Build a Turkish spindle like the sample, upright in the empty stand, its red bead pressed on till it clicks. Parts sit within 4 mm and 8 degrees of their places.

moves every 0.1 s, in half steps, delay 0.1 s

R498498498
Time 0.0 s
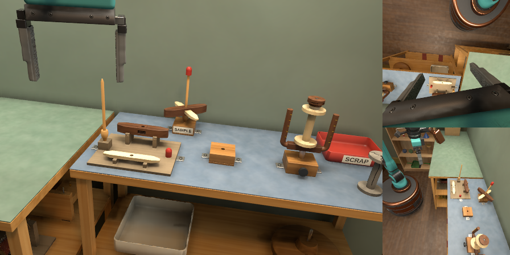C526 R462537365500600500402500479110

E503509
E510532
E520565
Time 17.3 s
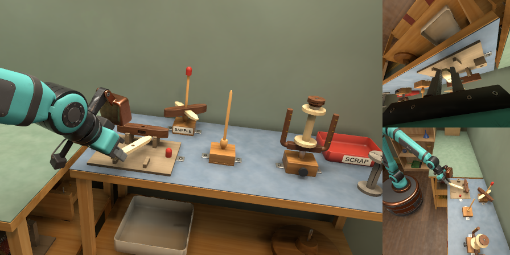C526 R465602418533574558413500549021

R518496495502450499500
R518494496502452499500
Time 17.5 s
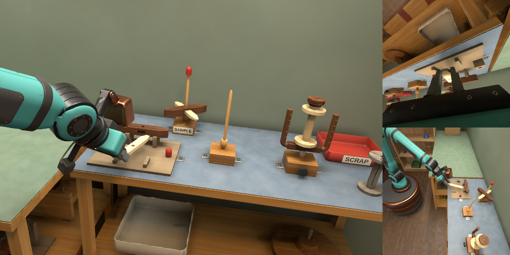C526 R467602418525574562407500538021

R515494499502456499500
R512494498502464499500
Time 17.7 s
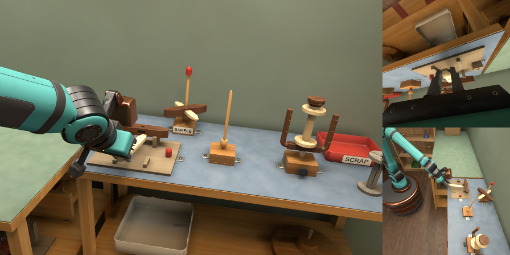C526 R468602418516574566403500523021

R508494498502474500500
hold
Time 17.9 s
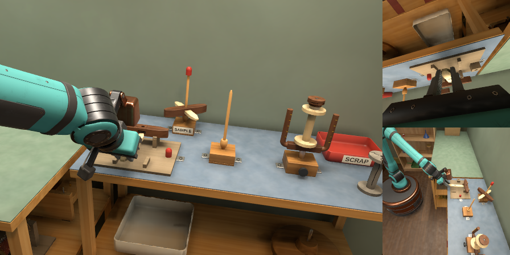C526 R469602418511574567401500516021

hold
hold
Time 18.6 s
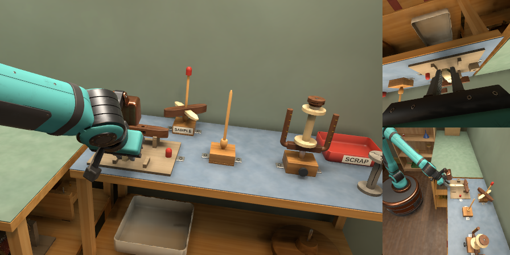C526 R470601418508573567401500512021

R502496532
R502498536
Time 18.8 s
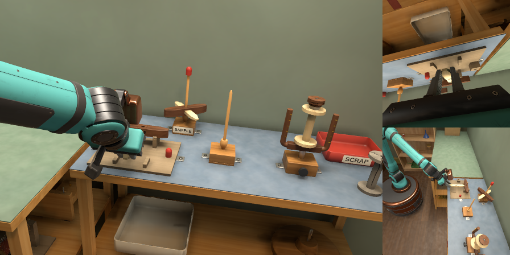C526 R470601420509573567401500513021

R503498538
R503496542
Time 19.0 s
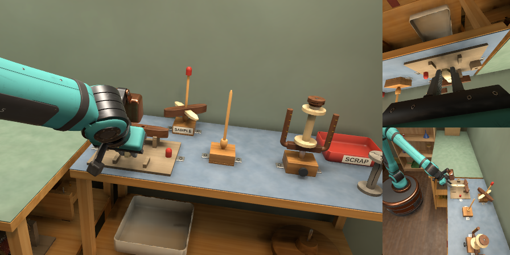C526 R470602423509574567401500513021

R504496544
R504498548
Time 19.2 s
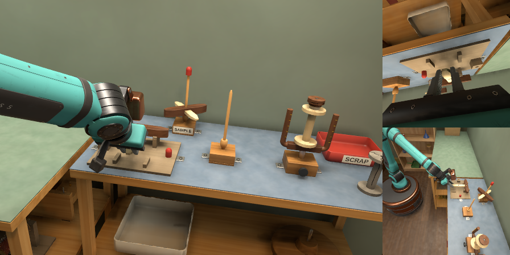C526 R470601426509574567401500513021

R507496552
R505496556
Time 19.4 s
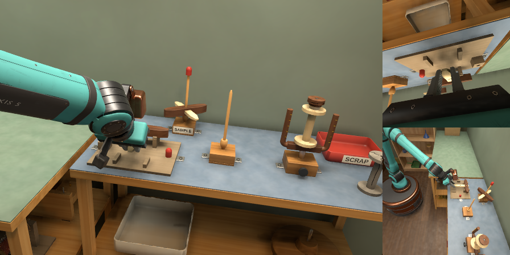C526 R471602430509574567401500513021

R505496556
R505496554
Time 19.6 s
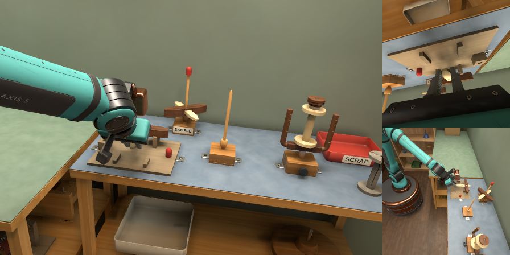C526 R472602436509574567401500513021

R504496548
R505496536
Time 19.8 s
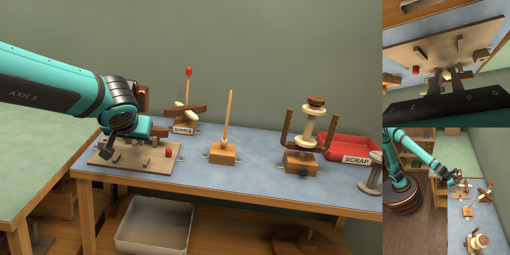C526 R472602439509574567401500513021

hold
hold
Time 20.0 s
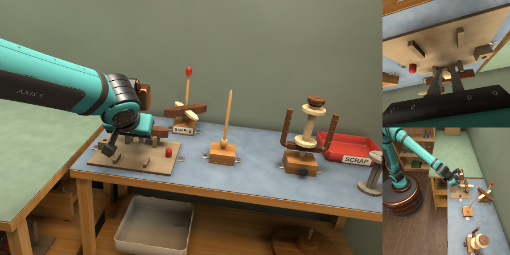C526 R472602442509574567401500513021

R498496500
hold
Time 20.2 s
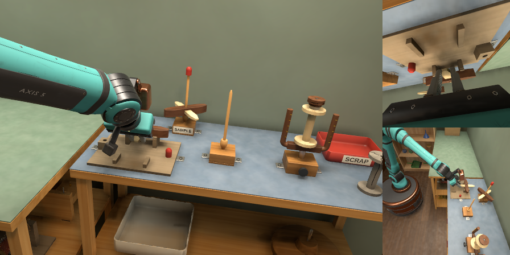C526 R472602442509574567401500513021

hold
R498476498
R500454498
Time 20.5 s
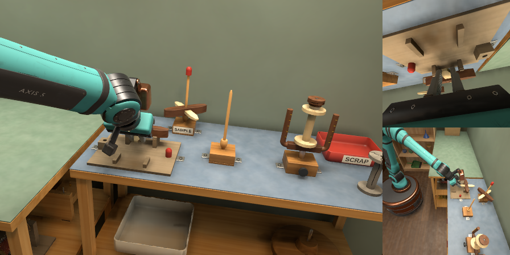C526 R472601442509574567401500513021

R504424498
R514404496
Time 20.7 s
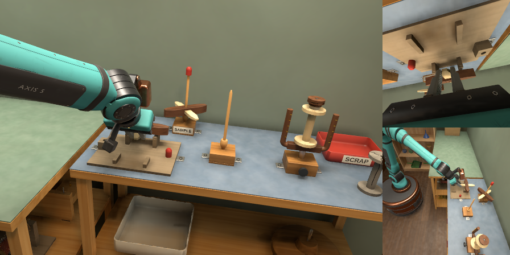C526 R472598442509574567401500513021

R537386493
R562380492
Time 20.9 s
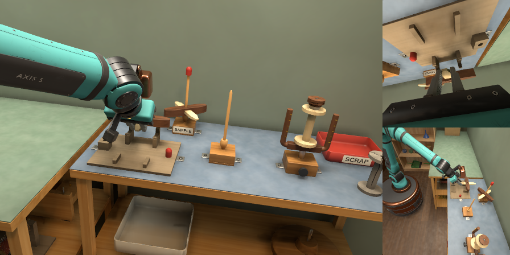C526 R473591442509574567401500513021

R585378489
R599382489
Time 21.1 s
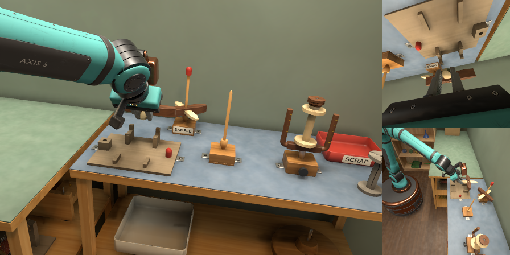C526 R478582442509574567401500513021

R607384488
R611388488
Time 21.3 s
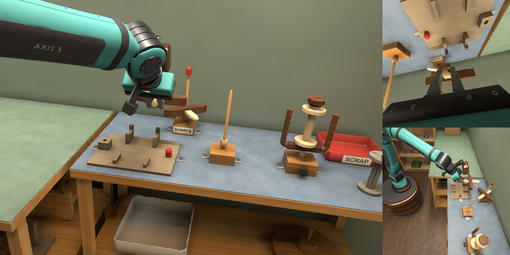C526 R486574441508574567401500513021

R619400487
R627414484
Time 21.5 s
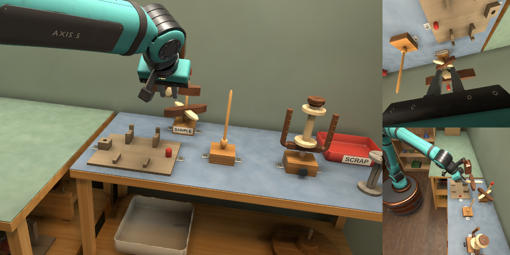C526 R495565440508574567401500513021

R631438484
R627458484
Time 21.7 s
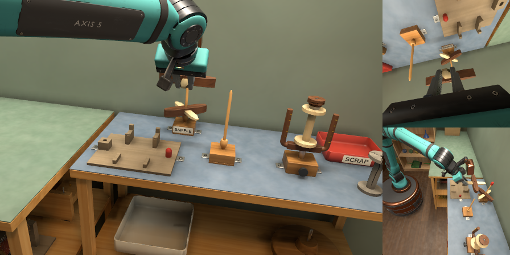C526 R504559439508574567401500513021

R607476486
R583486488
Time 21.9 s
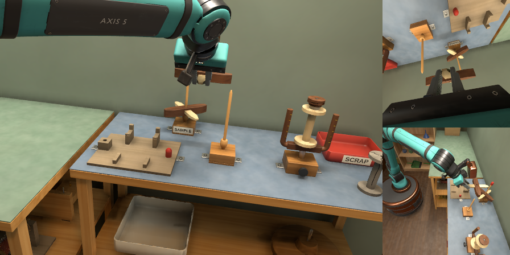C526 R516556438508574567401500513021

R551492492
hold
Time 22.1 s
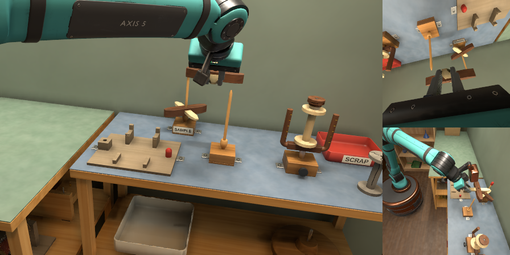C526 R520556438508574567401500513021

hold
hold
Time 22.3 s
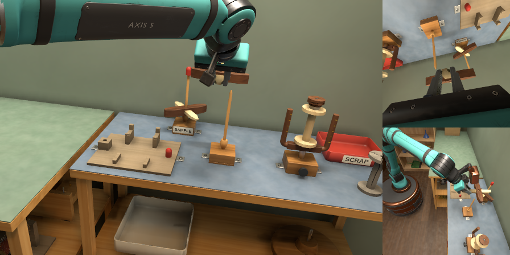C526 R523556437509574567401500513021

hold
R514498486
R529500474
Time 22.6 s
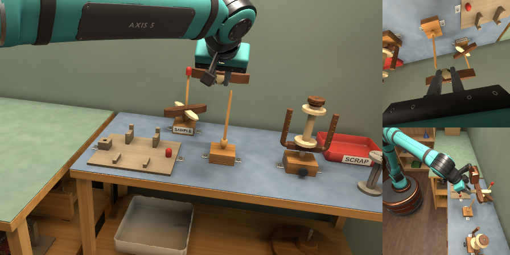C526 R523556437509574567401500513021

R542504464500500498500
R544508462
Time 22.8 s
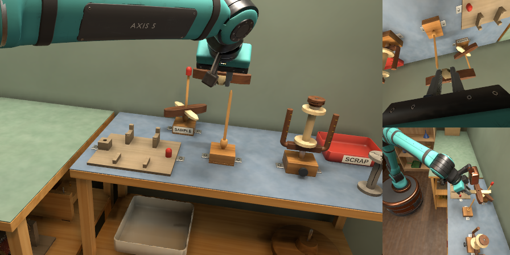C526 R524556436509574567401500513021

R532516470
R520524481
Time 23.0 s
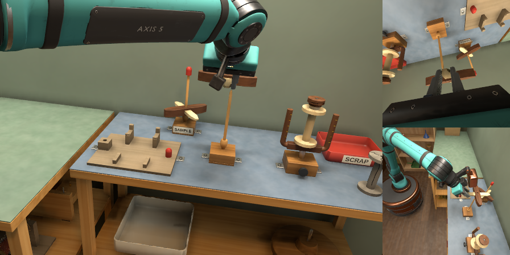C526 R528557433509574567401501513021

R509530491
R503532494
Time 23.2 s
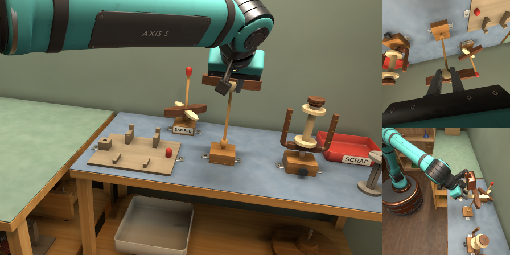C526 R530559432509574567401501513021

R499534496
R498538496
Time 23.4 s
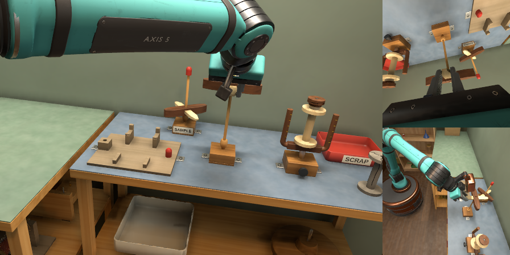C526 R531561432509574567401501513021

R498546496500500500500
R498560498
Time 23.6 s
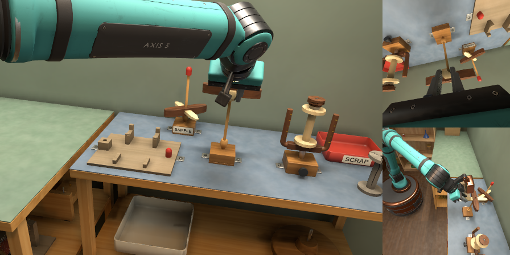C526 R531564431509574567401501513021

R498578498
R498592498
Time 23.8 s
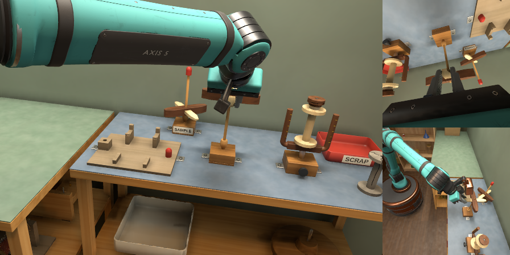C526 R531568431509574567401501513021

R498602496
R498602496
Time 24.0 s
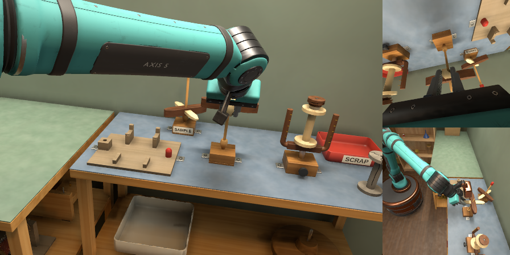C526 R531575432509574567401501513021

R498590496
R498574496
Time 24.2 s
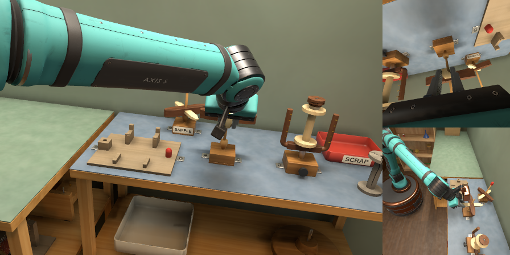C526 R530583431509574567401501513021

R498556498
R498544498
